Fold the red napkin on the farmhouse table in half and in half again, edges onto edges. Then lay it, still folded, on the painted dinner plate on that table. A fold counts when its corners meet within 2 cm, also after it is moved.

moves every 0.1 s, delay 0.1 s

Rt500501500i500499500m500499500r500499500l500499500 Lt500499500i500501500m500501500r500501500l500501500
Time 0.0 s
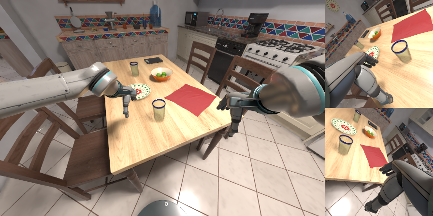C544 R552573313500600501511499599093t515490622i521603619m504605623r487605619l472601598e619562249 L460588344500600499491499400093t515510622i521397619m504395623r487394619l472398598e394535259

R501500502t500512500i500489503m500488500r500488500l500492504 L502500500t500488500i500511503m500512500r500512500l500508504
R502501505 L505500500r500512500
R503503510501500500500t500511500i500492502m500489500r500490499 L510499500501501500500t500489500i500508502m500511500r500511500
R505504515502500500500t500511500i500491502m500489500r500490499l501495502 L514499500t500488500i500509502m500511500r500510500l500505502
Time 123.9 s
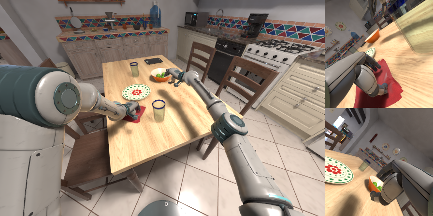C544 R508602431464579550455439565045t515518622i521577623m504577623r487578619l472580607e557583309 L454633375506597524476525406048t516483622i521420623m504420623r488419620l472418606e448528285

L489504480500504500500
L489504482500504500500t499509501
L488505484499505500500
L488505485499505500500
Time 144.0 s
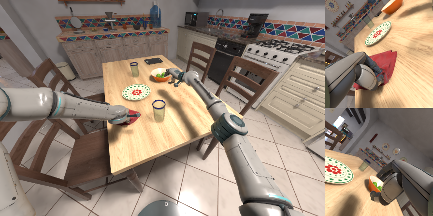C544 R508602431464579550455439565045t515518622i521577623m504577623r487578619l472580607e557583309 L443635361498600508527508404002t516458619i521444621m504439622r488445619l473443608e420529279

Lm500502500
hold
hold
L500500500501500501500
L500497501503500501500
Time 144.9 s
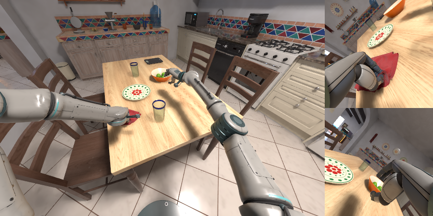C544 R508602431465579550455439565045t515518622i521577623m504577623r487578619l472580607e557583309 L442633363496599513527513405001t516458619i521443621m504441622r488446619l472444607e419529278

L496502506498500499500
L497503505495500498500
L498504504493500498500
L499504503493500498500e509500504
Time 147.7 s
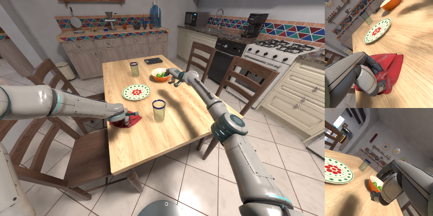C544 R508602431465579550455439565045t515518622i521577623m504577623r487578619l472580607e557582309 L442635360500600501528501404028t515475620i521433622m504432622r488436619l472434608e422527278

Lm500502500r500502500
Lt500503501l500501500
hold
L500501499
L500500498504500502500i500499500m500499500r500498500l500498500
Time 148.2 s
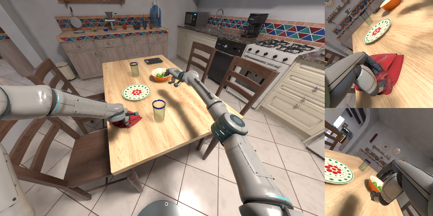C544 R508602431465579550455439565045t515518622i521577623m504577623r487578619l472580607e557582309 L442635360500600501528501404027t515476621i521433622m504434623r488438619l472436608e422527278

L499499498509500503500t500504501i500495500m500494500r500491501l500493500
L499499498512500503500t499506501i500491500m500490500r500487500l500487500
L500498498513500503500r500488500l500488499
L500499500509500502500t499506501
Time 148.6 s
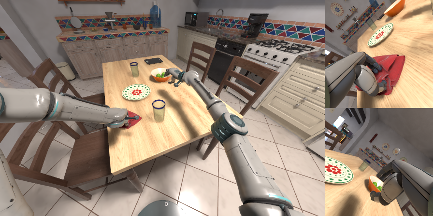C544 R508602431465579550455439565045t515518622i521577623m504577623r487578619l472580607e557582309 L441634360495598517527518405038t516478621i521426622m504425623r488426620l472425608e420527277

L500500502t499506501
L499501503
Lt499505501
L498503502494500499500
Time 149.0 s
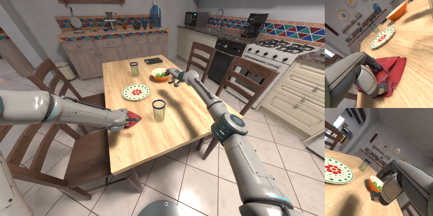C544 R508602431465579550455439565045t515518622i521577623m504577623r487578619l472580607e557582309 L441633361495598520527520406043t515482622i521424622m504424623r488423620l472422607e420528277

L498505503488500497500
L499506504485500496500
L499506504485500496500t499500500i500502500m500502500r500502500l500502500
L500504503491500497500t500496499i500501500m500501500r500505500l500505501
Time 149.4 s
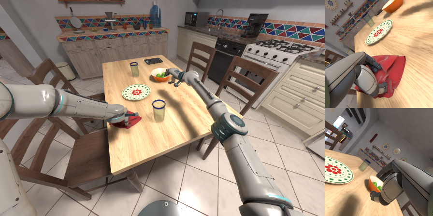C544 R508602431465579550455439565045t515518622i521577623m504577623r487578619l472580607e557582309 L441635361500600500528500404042t515481622i521424622m504424623r488424620l472422607e425526279

L500502502t500491498i500504500m500502500
L500502502t501487498i500505500m500502500
L500502502i500505500m500503500r500502500
L500502502t500492499i500505500m500503500r500503500l500503500
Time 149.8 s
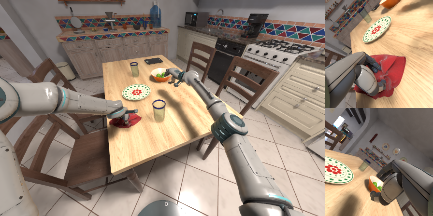C544 R508602431465579550455439565045t515518622i521577623m504577623r487578619l472580607e557582309 L441635362501600497528497404028t516471620i521429622m504427622r488429619l472427608e425527279

L500502502499500500500t500494499i500504500m500504500r500504500l500504500
L500502502t500495499i500504500m500504500r500504500l500504500
L499502503t500496499i500504499m500504500r500504500l500504500
L499502503t500496499i500504499m500504500r500503500
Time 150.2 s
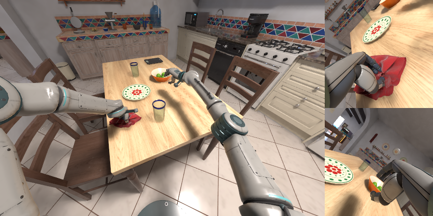C544 R508602431465579550455439565045t515518622i521577623m504577623r487578619l472580607e557582309 L441635363501600497528497404017t516465619i521434622m504431622r488433619l472431608e425528280

L499502503r500503500l501503500
Li500502500m500502500
L500502502t500498500l500502500
L499502503t500498500i500501500m500501500r500501500
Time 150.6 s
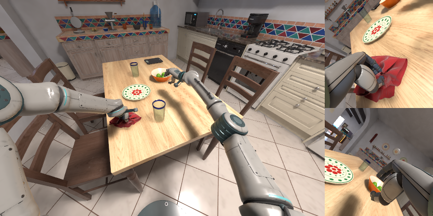C544 R508602431465579550455439565045t515518622i521577623m504577623r487578619l472580607e557582309 L440635364501600497528497404011t516462619i521438622m504435621r488436619l473434608e425528280

L499501503t500497500i500502500m500501500r500502500l500502500
L499501503m500501501
Lr500502500l500502500
L499501502t500498500i500502500m500501501r500502500l500502500
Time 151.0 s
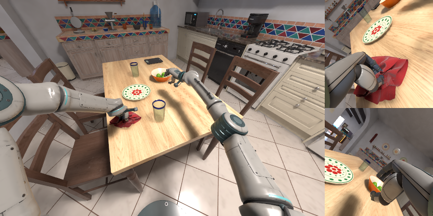C544 R508602431465579550455439565045t515518622i521577623m504577623r487578619l472580607e557582309 L440635365501600496528496404007t516460619i521440622m504438621r488438619l472436608e424529281

Lt500497499m500501500r500502500l500502500
L500502502i500502500r500502500l500502500
Lt500497499i500502500m500501500r500502500l500502500
L500501501
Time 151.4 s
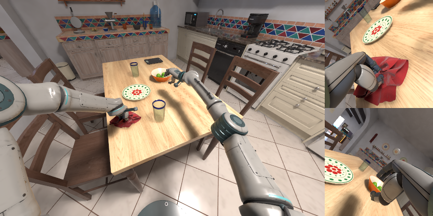C544 R508602431465579550455439565045t515518622i521577623m504577623r487578619l472580607e557582309 L440635366501600496528496404003t516458618i521442622m504440621r488440619l472439608e424529281

hold
Lt500496499i500503499m500502500r500503500l500503500
hold
hold
Lt500496499
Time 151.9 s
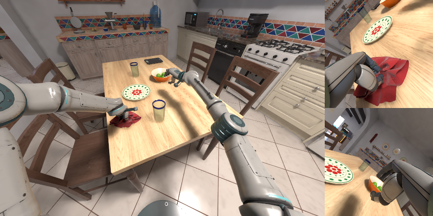C544 R508602431465579550455439565045t515518622i521577623m504577623r487578619l472580607e557582309 L440635366501600496528496404000t516457619i521443622m504441621r488444619l472442608e424529281

L499500501499500500500t500497500
L499498502494500498500m500501501
L499497502489500497500t500498500i500502500m500500501
L499498502486500496500t500502500i499500500m500499500r500498500l500498500
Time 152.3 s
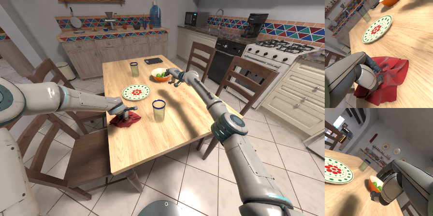C544 R508602431465579550455439565045t515518622i521577623m504577623r487578619l472580607e557582309 L440634366503600491528490405000t516457619i521442622m504442622r488444619l472442608e420532282

L499498501487501496500t499510502i500495501m500495501r499492500l500493500
L500498500490501497500t499513502i500492501m500493501r500490500l498488500
L500499500493500498500t499513502i500491501m500492501l499488500
L500499499r500494500l500492500
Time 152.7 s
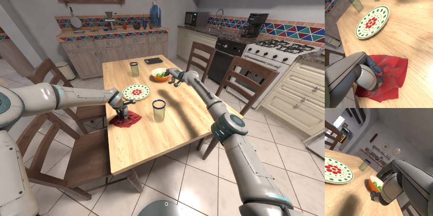C544 R508602431465579550455439565045t515518622i521577623m504577623r487578619l472580607e557582309 L440634365508596473527472408016t515467621i521437623m504436623r488436619l471433608e416537284

L501499498t500507501i500494500m500494500r500494500l502496500
L501500497501500500500m500495500l501498500
L501500498502500501500t500505500i500494500m500494500r500495500l501497500
L501500498502500501500i500495500m500494500
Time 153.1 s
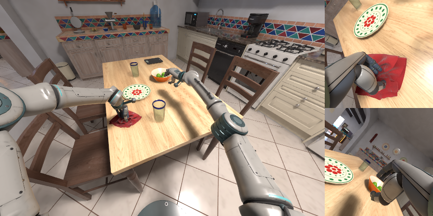C544 R508602431465579550455439565045t515518622i521577623m504577623r487578619l472580607e557582309 L440633365508596473527471408030t515475622i521430623m504430623r488430619l472427608e416537283

L501500497502501501500t500505500i500493500m500493500r500495500l500495499
L500500497502500500500i500494500m500494500e503494496
L501500497503500500500t500506500i501492499m500492500r500494500l500495499e504494497
L501500497502500501500i501493499m500493500r500496500
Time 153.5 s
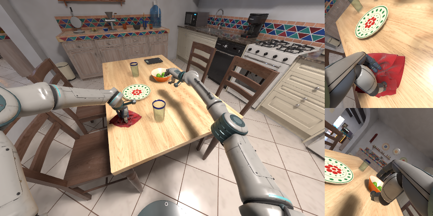C544 R508602431465579550455439565045t515518622i521577623m504577623r487578619l472580607e557582309 L441633363507597476527475407042t515480622i521423623m504423622r488424619l472422607e417534282

L501500497502500501500
L501501497503500501500i500501501
L501501496504500501500i499503501m500499501
L501500496505500501500
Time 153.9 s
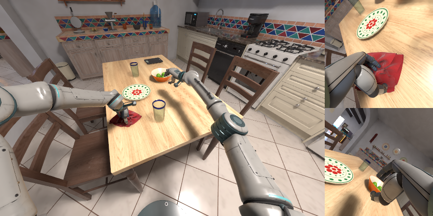C544 R508602431465579550455439565045t515518622i521577623m504577623r487578619l472580607e557582309 L441633362506598480527480406050t515483622i522419623m504418622r488421619l473420607e418532280

L501501497504500501500i500502500m500501501
L501501497504500501500i500501500m500503500
L501501498504500501500m500504500
hold
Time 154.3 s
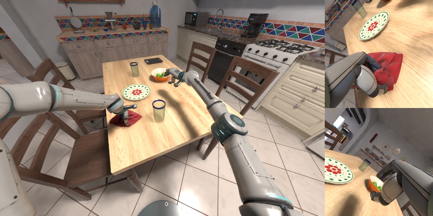C544 R508602431465579550455439565045t515518622i521577623m504577623r487578619l472580607e557582309 L441633361504599487527487405049t515484622i521421623m504419623r488421619l473420607e421529279

hold
hold
L501501502497495499500t500496500i500504500m500504500r500504500l500503501
L502501504495490499500
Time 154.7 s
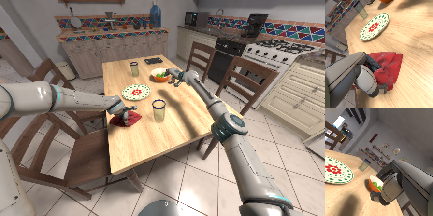C544 R508602431465579550455439565045t515518622i521577623m504577623r487578619l472580607e557582309 L441634361504599488527488405048t515484622i521421623m504421623r488421619l473420607e421529279

L502502505494489498500
L502502504494489497500t501494499i500504499m500503499r500507500l500506501
L501503502496492498500t500499500i500501500m500501500r500501500l500501500
L500504502500496500500i500499500m500499500r500499500l500499500
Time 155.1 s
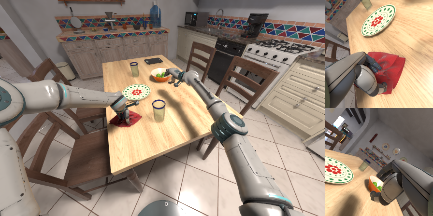C544 R508602431465579550455439565045t515518622i521577623m504577623r487578619l472580607e557582309 L442634363510598481543479412036t515478621i521427623m504426622r488428620l472425608e422532283

L500505499506498504500m500498501
L501507497511500506500i500497500e530486497
L501507497510500505500i500496500m500497501
L501506497507500504500t500502500i500493500m500494501r500498500l500498500
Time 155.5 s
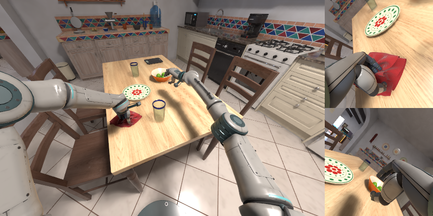C543 R508602431465579550455439565045t515518622i521577623m504577623r487578619l472580607e557582309 L442634363504600492545491411037t515479622i521428623m504428622r488425620l472423607e432527282

L500505498504500502500m500493501
L500505499t500504500i500492500m500490501r500496500l500496499
L499504499500501500500m500490501
L499504499500502500500t500506500i500493500m500488501r500496500l500496499
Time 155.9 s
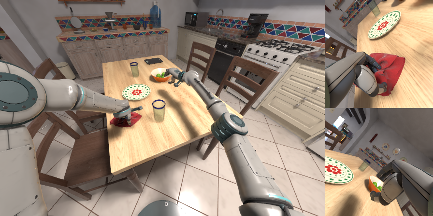C543 R508602431465579550455439565045t515518622i521577623m504577623r487578619l472580607e557582309 L443635363501600498546498411044t515481622i521421623m504424622r488422620l472420607e436526281

L500504498500502500500t501506500
L500504497499502500500t501508500i501495500m500489501r500496500l500497499
L500504497499503500500t500507500m500490501
L500504497499503499500t500509500i500496500m500489501r500496500l500497499
